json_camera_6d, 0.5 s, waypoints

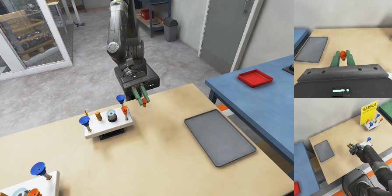R -12 13 634, 44 87 -23, -88 36 -32, 20. Base. Camera 1479, -6 -75 -66
{"arm": {"position": [-0.012, 0.013, 0.634], "rotation": [0.193, -0.336, -0.922, -0.878, 0.359, -0.315], "gripper": 0.020}, "base": [0.000, 0.000, 0.000]}

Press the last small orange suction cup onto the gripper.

{"arm": {"position": [-0.218, -0.004, 0.633], "rotation": [0.000, -0.286, -0.958, -0.994, 0.107, -0.032], "gripper": 0.018}, "base": [0.000, 0.000, 0.000]}
